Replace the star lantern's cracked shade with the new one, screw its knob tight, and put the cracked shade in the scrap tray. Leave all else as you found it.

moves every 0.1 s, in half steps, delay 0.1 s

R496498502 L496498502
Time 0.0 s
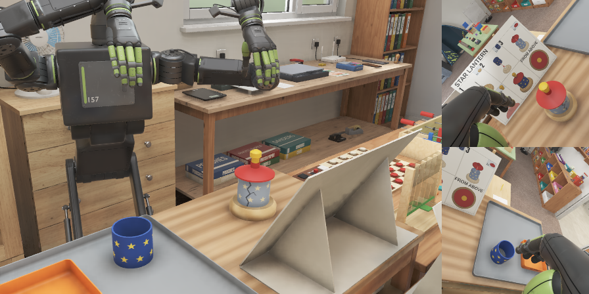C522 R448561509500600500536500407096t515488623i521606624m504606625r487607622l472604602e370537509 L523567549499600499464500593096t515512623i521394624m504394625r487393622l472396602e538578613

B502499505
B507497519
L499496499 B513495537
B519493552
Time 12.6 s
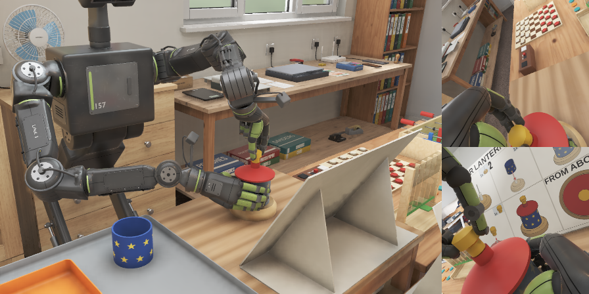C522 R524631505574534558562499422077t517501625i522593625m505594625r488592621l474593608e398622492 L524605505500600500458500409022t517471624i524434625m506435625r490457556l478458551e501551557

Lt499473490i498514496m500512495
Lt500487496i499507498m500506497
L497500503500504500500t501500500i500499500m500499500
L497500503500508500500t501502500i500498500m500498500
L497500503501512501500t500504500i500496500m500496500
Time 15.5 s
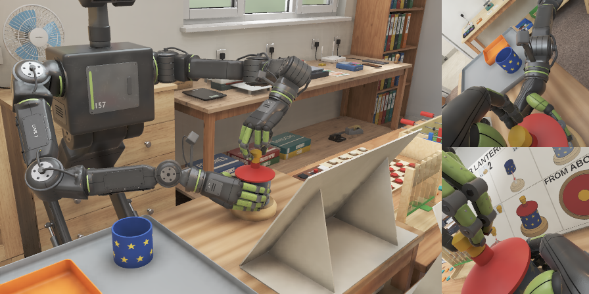C522 R524631505574534558562499422077t516501625i522593626m505594625r489592621l473595607e398622492 L524606506499600500576501565037t515479625i524427626m507428625r490460566l479461560e530571591

L497498500500500500500
hold
L500498500t500494500i500506500m500505500
hold
L501496499500498500500t500495500i500506500m500505500
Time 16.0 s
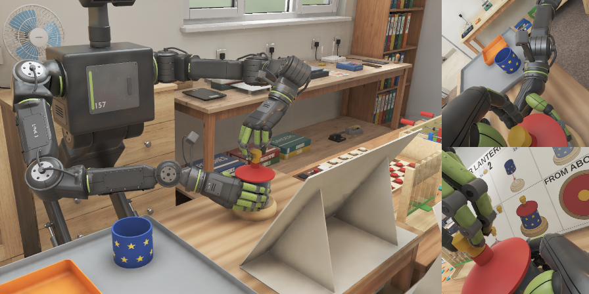C522 R524631505574534558562499422077t516501625i522593626m505594625r489592621l473595607e398622492 L524605506499600500576501565031t515476625i524431626m507430625r490460566l479461560e530571591

L499496499500496500500t500495500i500506500m500505500
L499498499500494497500t499500500i500501500m500506500
L500498500500488497500t500494499i499503499m500502499l500500499
L499498501500482500500t501486496i499506498m499505497r500500497l501500498
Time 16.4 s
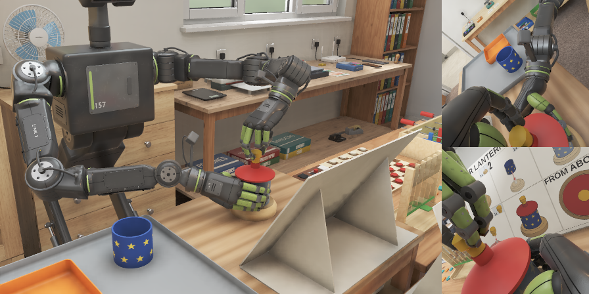C522 R524631505574534558562499422077t516501625i522593626m505594625r489592621l473595607e398622492 L524605505500600500574500567025t515474625i524434626m507434626r490460566l478461560e530571592

L500498500499472501500t502480494i498510497m499508496l501500497
L500498500500458500500t501485495i499508497m499507497r500500497
Ri499483500m499491500r500495501l498500500 L500498500500436500500t501488497i499507498m500505498r500500497l501499497e510480549
L499498499500418500500r500500497
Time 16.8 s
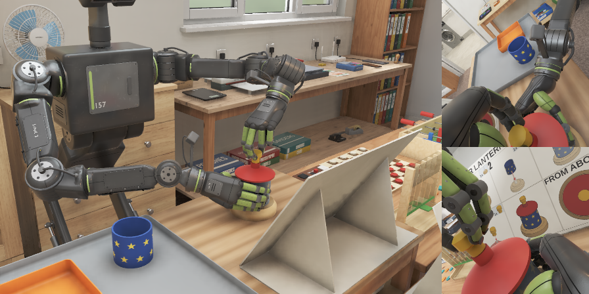C522 R524631505574534558562499422077t516501625i522593626m505594625r489592621l473595607e398622491 L524605506500600500553500585023t515472624i524434625m506434625r490460563l479461557e532569600

L497496500500412500500t501487496m500505498r500500497l500500498
L497496500500412500500t501485496i498508498m500506498r500499497l500500498
L497498500500414500500t502482494i498510497m500508497l500500498e496462504
L499498499500414500500t502482495r500499498l500499498e491454486
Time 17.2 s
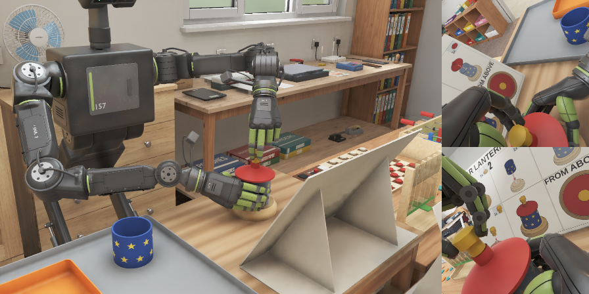C522 R524631505574534558562499422077t516501625i522593626m505593625r489592622l473594607e398622491 L524605506500600500491500600023t515472624i524434625m506434625r490460559l479460554e533562606

L499498499500412500500r500499498
L497498500501404501500l500499499e482464449
L499498499501394501500
L499498499501390499500r499499499l500499499
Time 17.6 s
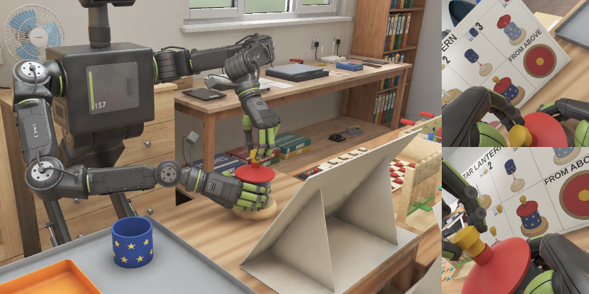C522 R524631505574534558562499422077t516501625i522593626m505593625r488592622l473594607e398622491 L524605506500600500429500570023t515472624i524434625m506434625r490459557l478459552e529554596

L499498499501390499500e458480406
L497498500503388500500
L497498500503390500500e446488408
L499500501503388500500e432472412
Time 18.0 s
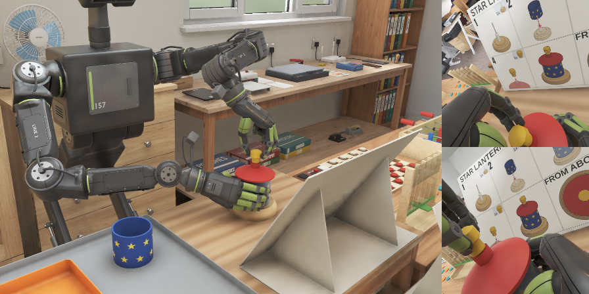C522 R524631505574534558562499422077t516501625i522593626m505593625r488592622l473594607e398622491 L524605505500600500400500495023t515472624i524435625m506434625r490458556l478458551e519551576

L499498501500390500500e428476416
L499498501500396500500
Rr500496500 L499498501501406501500e448528435
L499498501503422500500e443516446
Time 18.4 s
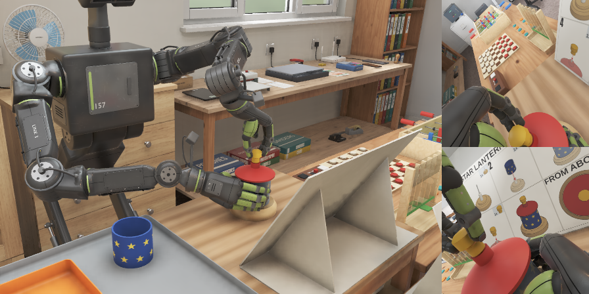C522 R524631505574534558562499422077t516501625i522593626m505593625r489592622l473594607e398622492 L524605505500600500435500424023t515472624i524435625m506434625r490458556l478458551e505551560

L499498501501458499500
L499498501499488499500
Lt503486496i499508498m500506498r500499499
L499498501t503488497i499507499m500505499
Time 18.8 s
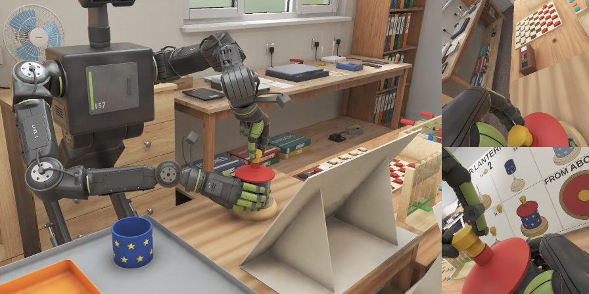C522 R524631505574534558562499422077t516501625i522593626m505593625r488592622l473594607e398622492 L524605505500600500458500409023t515472624i524435625m506434625r490458556l478458551e501551557

Lt502492498i499504499m500503499r500499500
Lt500498500i499501500m500501500r500501500
L499498501500504500500t499501500i500499500m500499500
L499498501500508500500t499503500i500497500m500497500
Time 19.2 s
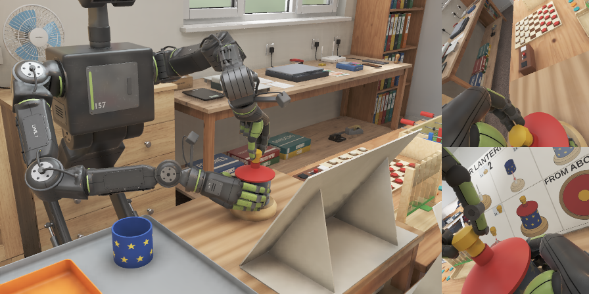C522 R524631505574534558562499422077t516501625i522593626m505593625r488592622l473594607e398622492 L524605505500600500457500410025t515473625i524434626m507434625r490458556l478458551e501551557

L499498501500516500500t499506500i500494500m500494500r500500501l500500501
L499498501500530500500t500506500i500494500m500494500r500502503l500501504e508478515
L499498501499550501500t500503500i500497500m500497500r500501506l500501503
L499498501499578501500r500501504l501502505
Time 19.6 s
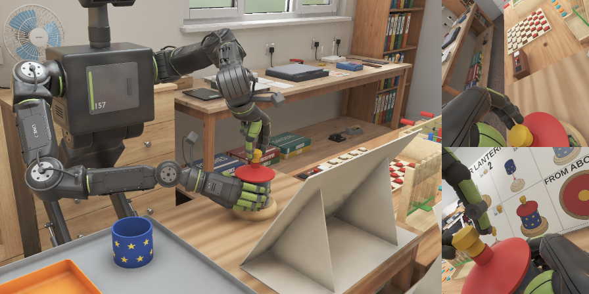C522 R524631505574534558562499422077t516501625i522593626m505593625r488592622l473594607e398622492 L524605505500600500441500419037t515479625i524427626m507427625r490459558l478459553e504546561

L501498501500600500500l501500503e536454565
L499498501499608499500r500499504l500500503
L499498501499608501500l500500502e544470583
L499498501499610501500
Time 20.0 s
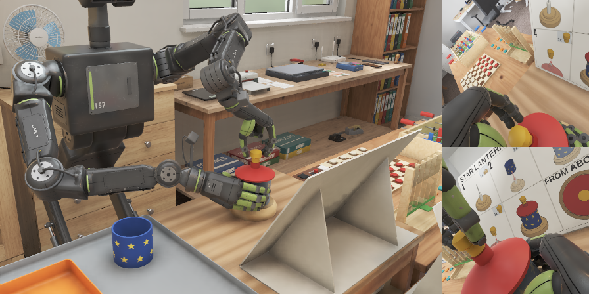C522 R524631505574534558562499422077t516501625i522593626m505594625r488592622l473594607e398622492 L524605505500600500402500480037t515479625i524427626m507427625r490459563l478460557e513538577

L499498501497610500500r500500502
L499498501497608500500r500501501l501500501e549512592
L499498501499606501500r500501501
L499498501500598500500l501501501
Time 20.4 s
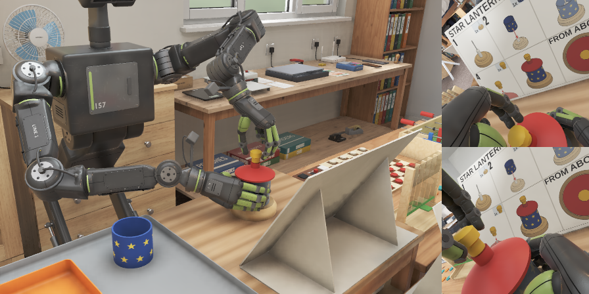C522 R524631505574534558562499422077t516501625i522593626m505593625r488592622l473594607e398622491 L524605506500600500419500559037t515479625i524427626m507427625r490459566l479460559e523540596

L501500501497590500500e531538558
L501500499499584501500
L501500499499580501500
L503500500499578501500e523566513
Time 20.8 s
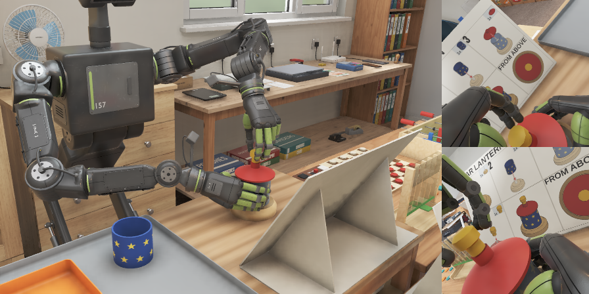C522 R524631505574534558562499422077t516501625i522593626m505593625r488592622l473594607e398622491 L524605505501600500475500597037t515479625i524427626m507427625r490460566l479461560e529549605

L501500501500580500500e523586499
L501500501500582500500e516590477
L501500501500588500500e505582453
Rt493530498m501491500l498502499 L500500500500598500500
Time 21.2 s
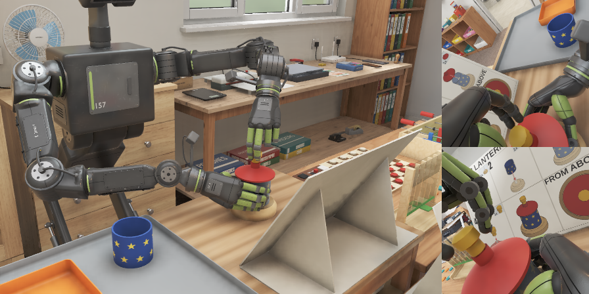C522 R524631505574534558562499422077t516501625i522593626m505593625r488592622l473594607e398622491 L524605506500600500535500594037t515479625i524427626m507427625r490460566l479461560e532567601

L497500500499590501500
L496498499497552500500
hold
L497496500501502499500
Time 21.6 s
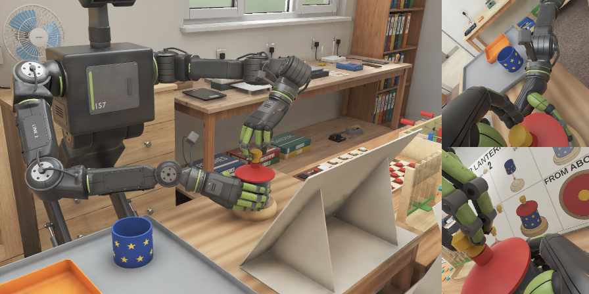C522 R524631505574534558562500422077t516501625i522593626m505593625r489592622l474594607e398622491 L524605505499600499576501565037t515479625i524427626m507427625r490460566l479461560e530571591

hold
hold
hold
hold
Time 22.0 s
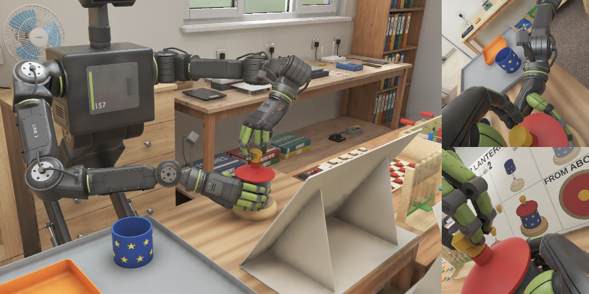C522 R524631505574534558562500422077t516501625i522593626m505593625r489592622l473594607e398622491 L524605505500600500576500565037t515479625i524427626m507427625r490460566l479461560e530571591

L500500500
hold
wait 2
Lt500494500i500506500m500510500
L497496500500498500500
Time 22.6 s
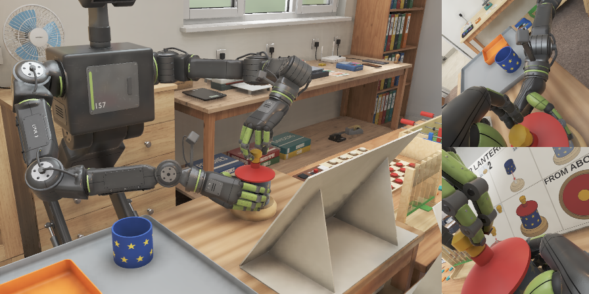C522 R524631505574534558562500422077t516501625i522593626m505593625r489592622l473595607e398622491 L524605505500600500576500565034t515478625i524429626m507430626r490460566l479461560e530571591

Lt500495500i500507500m500506500
L500496500500496500500t500495500i500506500m500500499
L500498500500488500500t501494498i499504499m499505498r500500499l500500499
L499498501500482500500t501488497i498506498m499508497r500500497l500500498
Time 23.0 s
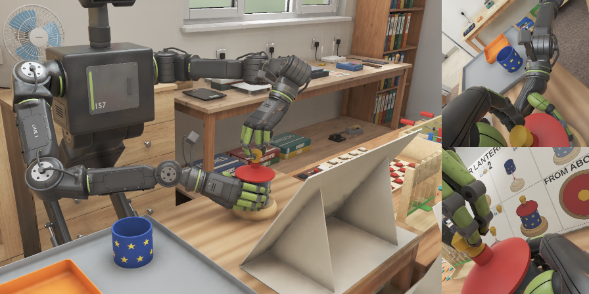C522 R524631505574534558562500422077t516501625i522593626m505593625r489592622l473595607e398622491 L524605505500600500573500568025t515474625i525434626m506434625r490460566l479461559e530571592

L499498501500474500500t501487496m499508497l501500497
L499498501500464500500t501486497i499507498m500508498r500500497
Rt494530498 L499496501501442499500i499508498r500500497l501499497
L500496500501418499500t501487497r500500497e508470553
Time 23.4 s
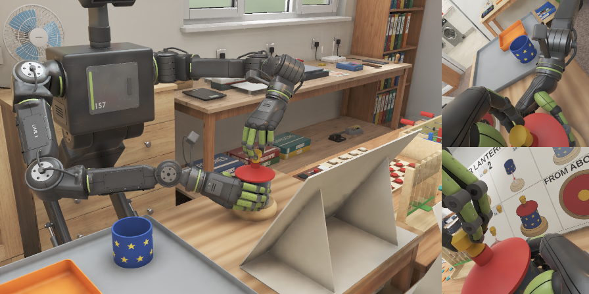C522 R524631505574534558562500422077t516501625i522593626m505593625r489592622l473595607e398622491 L524605505500600500550500587023t514473624i524434626m506435626r490460562l479461556e532570599

L497498500500410500500t502486496m500508497r500500497l500500498
L497498500499414499500t502484496i499508498m500509497r500500497l500500498
L497498500500414500500t502481494i499510497m500510496l500500498
L497498500500412500500r500499498l500499498e491456489
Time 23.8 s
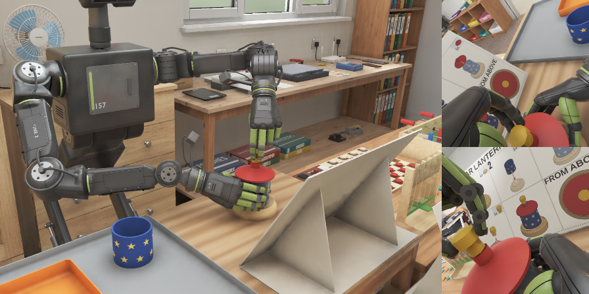C522 R524631505574534558562500422077t516501625i522593626m505594625r489592622l473595607e398622491 L524605505500600500486500599022t514473624i524435626m506436626r490460559l479460553e533562605

L496498499500412500500r500499498
L496498499501406501500i498509497l500499499
L496498499501398501500e475468432
L496498499503390500500r499499499l500499499
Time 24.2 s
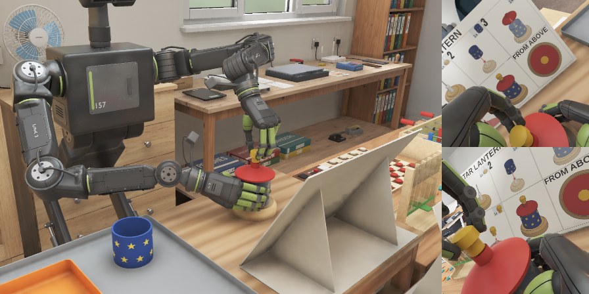C522 R524631505574534558562500422077t516501625i522593626m505593625r489592622l473595607e398622491 L525605506500600500425500566022t514473624i524435625m507436625r490459557l478459552e529554596

L497498497503390500500
L497498497501390499500e455488406
L496498499503388500500t504481495r500498499e445486405
L496500499503388500500e433474410
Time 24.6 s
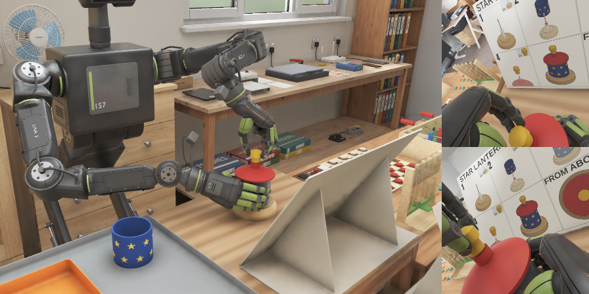C522 R524631505574534558562500422077t516501625i522593626m505594625r489592622l473595607e398622491 L525605506500600500401500489022t513473624i524436625m507436625r490458556l478458551e520551577

L496498499501388501500e425474413
L497498497501394501500t505481495
L499498499501404501500e447528433
L497500500501416501500e443518441
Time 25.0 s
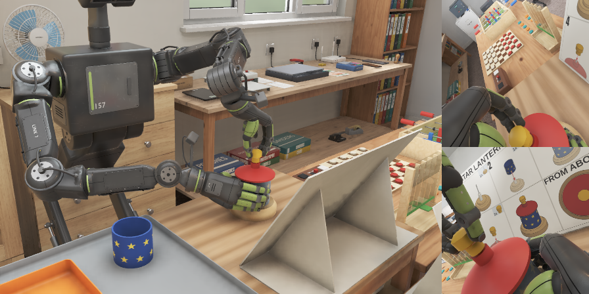C522 R524631505574534558562500422077t516501625i522593626m505594625r489593622l473596607e398622491 L525605505500600500437500422022t513473624i524436625m507436625r490457556l478458551e506551561

L497498500500448500500t506480494
L499498499499480501500
L499498499499496501500
hold
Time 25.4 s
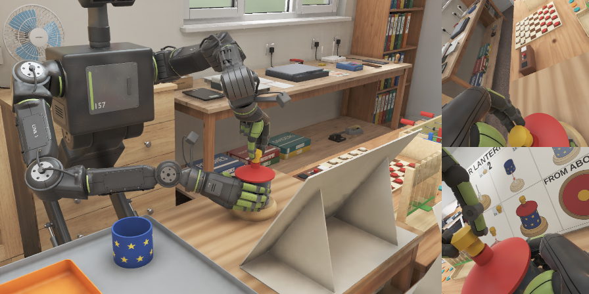C522 R524631505574534558562500422077t516501625i522593626m505594625r489593622l473596607e398622491 L524605505501600500458501409022t514473624i524435625m507436625r490457556l478458551e501552557

L499498501500500500500
hold
Rt495530498m499491500l498500500
hold
Lt505483495i498508498m499509497
Lt502492498i499504499m500504498
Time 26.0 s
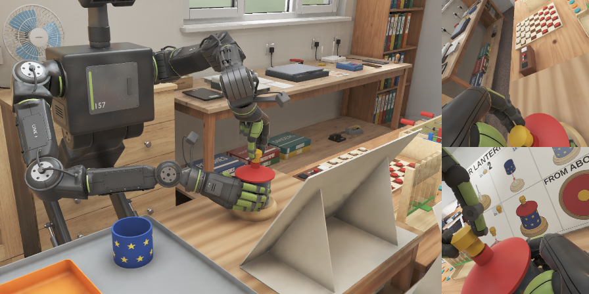C522 R524631505574534558562500422077t516501625i522593626m505594625r489593622l473595607e398622491 L524605505501600501458501409022t514473624i524435625m507436625r490457556l478458551e501552557

L500498500500502503500t500501500i500499500m500499500
L499498499500506503500t500502500i500498500m501497500
L497498500499512501500t500504500i500496500m500496500
L497500500499524501500t501506500i500493500m500492500r500501502l500501501e506480514
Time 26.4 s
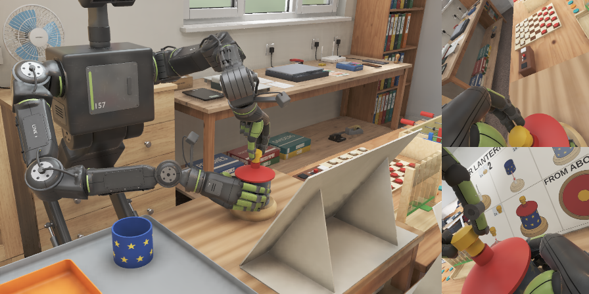C522 R524631505574534558562499422077t516501625i522593626m505594625r489593622l473595607e398622491 L524605505501600501455501411027t514475624i524433625m507433626r490457556l478458551e502551557

L497500500500538503500t501504500r500502506l501502505
L499498501500564503500i500497500m500496500r500501505l500501504
L499498501499590501500r500501503l500501503
L499498501499604501500m500501500r500502504l500500502e539454573
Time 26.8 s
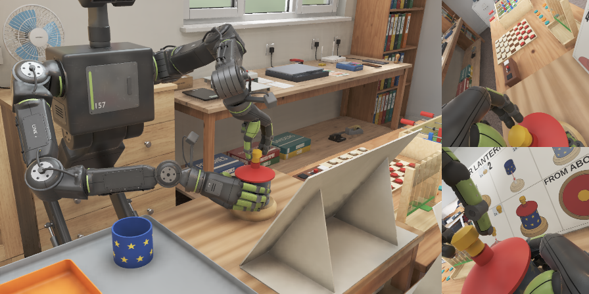C522 R524631505574534558562499422077t516501625i522593626m505594625r489593622l473595607e398622491 L525605505500600501424501434038t515480624i524427625m506426626r490459561l478460555e507543566

L497498503499610501500
L497498503499610501500t500499500l501500502
L497498500497610500500r500500502e549490590
L499498501497608500500r500499501l500500502
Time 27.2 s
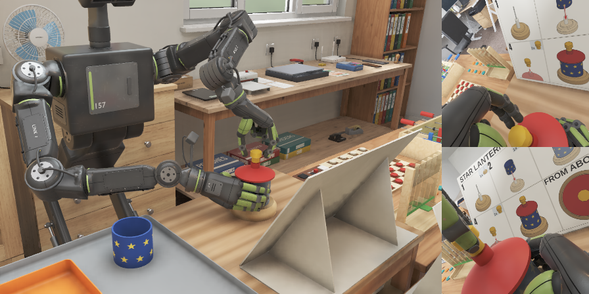C522 R524631505574534558562499422077t516501625i522593626m505594625r489593622l473595607e398622491 L524605505500600500401500511037t515479624i524427625m506427626r490461565l479460557e517538584

L499498501499608501500r500499501l500500502
L499500501499602501500e542530579
L500500500499594499500
L500498500497588500500
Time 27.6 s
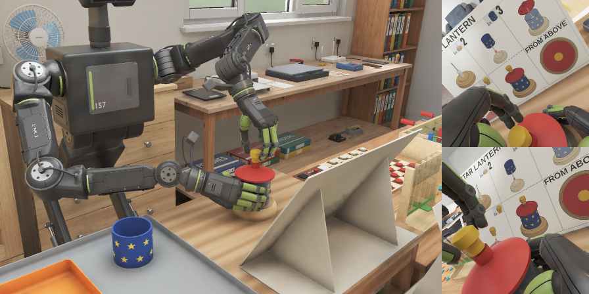C522 R524631505574534558562500422077t516501625i522593626m505594625r488593622l473595607e398622491 L524605505500600500439500579037t515479624i524427625m506427626r490460566l478461559e526543601

L501500501499582501500
L503500500499578501500
L501500499500580500500e521574503
L500498500500582500500e519588485
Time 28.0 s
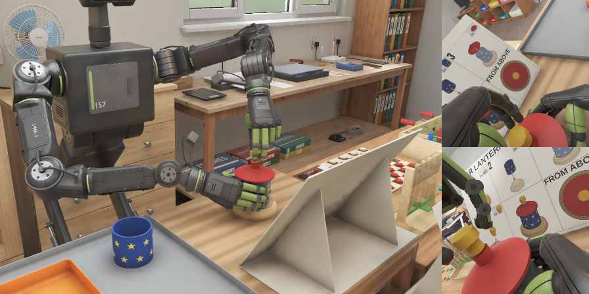C522 R524631505574534558562499422077t516501625i522593626m505594625r488593622l473595607e398622491 L524605505501600500496500600037t515479624i524427625m506427626r490460566l478461559e531555605

L503500503500584500500e511590467
L501500501500594500500e498578439
L499502501500602500500
L496500499499572501500
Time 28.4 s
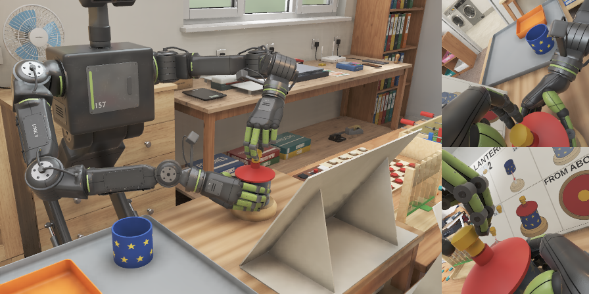C522 R524631505574534558562500422077t516501625i522593626m505594625r488593622l473595607e398621491 L525605505500600500560500580037t515479624i524427625m506427626r490460566l478460559e531571594

L496498499500528500500
hold
L499496501
L497498500500500500500t500497500i500504500m500504500
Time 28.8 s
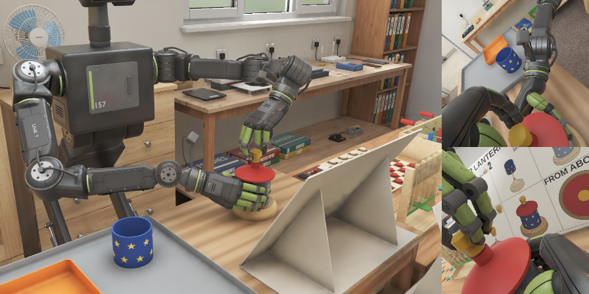C522 R524631505574534558562499422077t516501625i522593626m505594625r488593622l473595607e398622492 L524605505500600500576501565037t515479624i524427625m506427626r490460566l478461559e530571591

Lt500490500i500511500m500506500
Lt500490500i500505500m500506500
L499496499501496499500t500496500i499506500m500506500
Lt500498499i499503499m500502499
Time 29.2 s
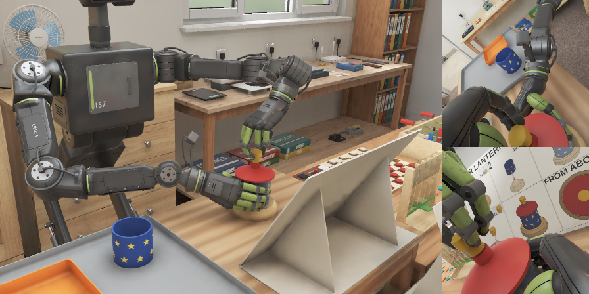C522 R524631505574534558562499422077t516501625i522593626m505594625r488593622l473595607e398621492 L524605505500600500576501565025t515473625i524433626m506433626r490460566l478460559e530571591

L497498500500490500500t501491497i499507498m500504498r500500498l501500499
L497498500500484500500t501483495i499509497m499507497r500500497l501500497
L499496501500476500500t502480494i499510497m499508497r500500497
L500496500499466499500r500500497l500500497
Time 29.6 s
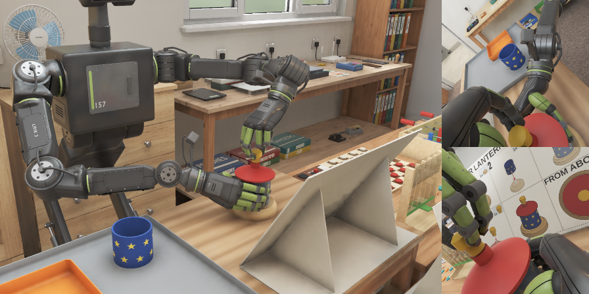C522 R524631505574534558562499422077t516501625i522593626m505594625r488593622l473595607e398621492 L524605505500600500570500572023t515473624i524435625m506434625r490460564l479460557e531571594

L499496499499446499500m500508497r500500497e511488542
L499496499500424500500r500500497l500499498e508468553
L497496500500412500500i498510497r500500497l501499498
L497496500500412500500
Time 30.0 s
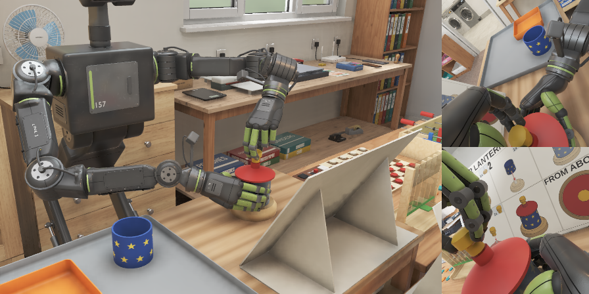C522 R524631505574534558562499422077t516501625i522593626m505594625r488593622l473595607e398622491 L524605505500600500530500596022t515472624i525435625m506435625r490460560l479460554e533566604

L499496499500414500500r500499497l500499498
L497496500500412500500e493458493
L497496500500412500500
L497498500500408500500r499499499l500499499e484462458
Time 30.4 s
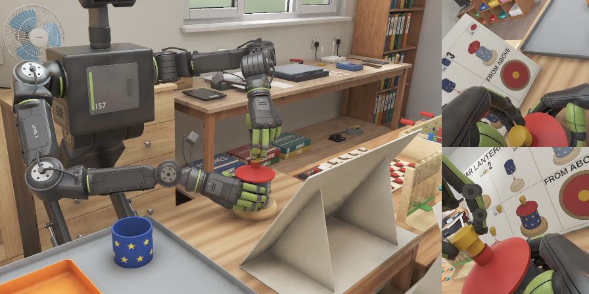C522 R524631505574534558562500422077t516501625i522593626m505594625r488593622l473595607e398622491 L524605505501600500465500594022t515472624i525435625m506434625r490459557l479459552e532558603

L497498500501398501500
L499496499501392501500
L499498499501390499500r500498499e463476410
L497498500501388499500
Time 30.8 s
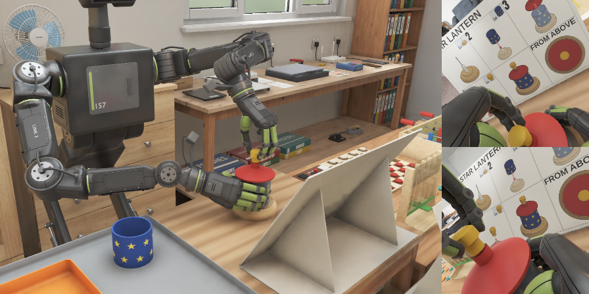C522 R524631505574534558562499422077t516501625i522593626m505594625r488593622l473595607e398622491 L524605505500600500410500544022t515472624i525435625m506435625r490458556l478458551e525552588

L497498500503388500500e448492405
L497498500504390501500e436480410
L497498500503388500500e423470412
L497498500500392500500
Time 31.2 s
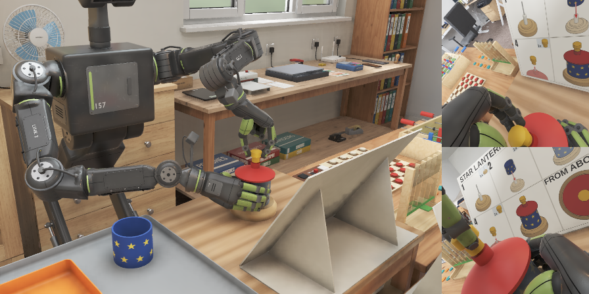C522 R524631505574534558562499422077t516501625i522593626m505594625r488593622l473595607e398622491 L524605505500600500407500463022t514472624i525435625m506434625r490457556l478458551e512548569

L497496500500404500500e447524433
L497500503501414501500e444520436
L497498500501442501500e451508456
L497496500500476500500
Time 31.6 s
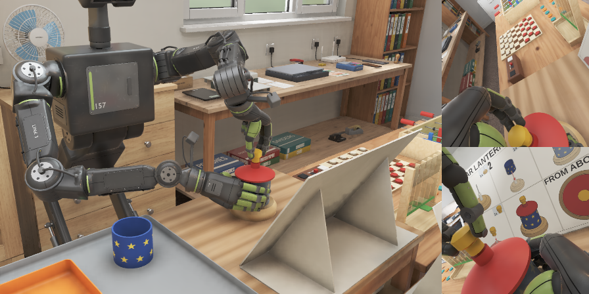C522 R524631505574534558562500422077t516501625i522593626m505594625r488593622l473595607e398622491 L524605505500600501453501412022t515472624i525435625m506434625r490457556l478458551e501551557

hold
hold
Lt503484495m500507497
Lt501493498i499504499m500503499
L499498501499508501500t500501500i500499500m500499500
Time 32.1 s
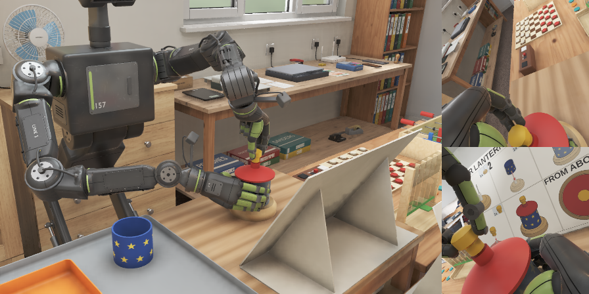C522 R524631505574534558562499422077t516501625i522593626m505594625r488593622l473595607e398622491 L524605505500600501458501409023t515472624i525435625m506434625r490457556l478458551e500551556

L499498501499516501500t500503500i500498500m500498500
L499498501500528500500t500504500i500496500m500496500
L499498501500544500500t499506500i499494500m500494500r500501502l500501501
L499498501500572500500t500504500r500502506l501503503e523458543
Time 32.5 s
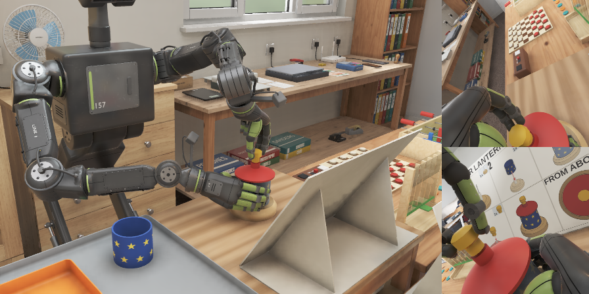C522 R524631505574534558562499422077t516501625i522593626m505594625r488593622l473595607e398622491 L524605505500600500443500418030t515476624i525431626m506430625r490457556l478458551e503547560

L499498501499598499500m500498500r500501504l500501503
L500498503497608500500r500503504l501501505
L499498501499608501500r500502504l500501504e544468580
L499498501499610501500l500501504
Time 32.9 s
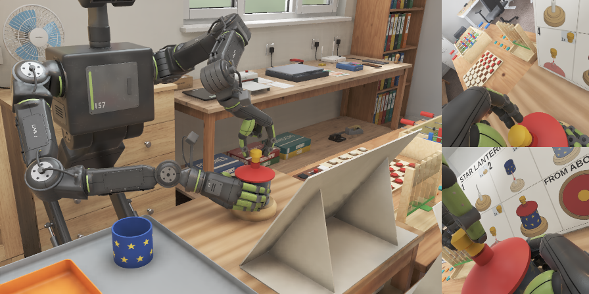C522 R524631505574534558562499422077t516501625i522593626m505594625r488593622l473595607e398622491 L524605505500600500403500476037t515479624i524427626m506427626r490460562l479460556e512538576

L499498501500608500500l500501502e549494590
L499498501497610500500r500500502
Rl499500500 L499498501497608500500r500499501l501500501e549524590
L500500503499600501500r500499501
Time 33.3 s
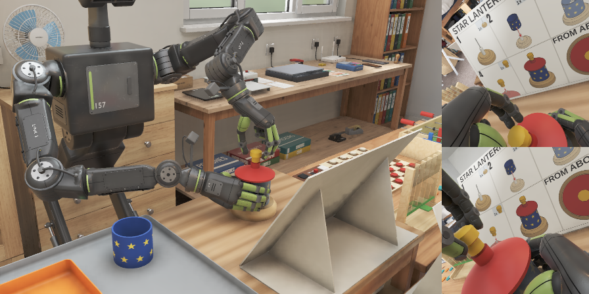C522 R524631505574534558562499422077t516501625i522593626m505594625r488593622l473595607e398622491 L524605505500600500417500556037t515479624i524427626m506427626r490461565l478461559e523539595

L500498500499592501500r500499501
L500500500499586501500e526540545
L503500500497580500500
L503498500497578500500e523560516
